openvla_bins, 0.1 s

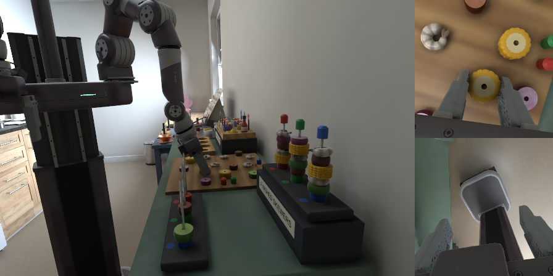R -418 0 463, 4 97 23, -94 12 -32, 94. L -10 104 771, 42 86 29, 19 22 -96, 41. Base. Camera 317, -4 -97 -23

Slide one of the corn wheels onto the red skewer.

128 128 128 128 128 128 255 127 113 123 128 128 128 99 128 128 128
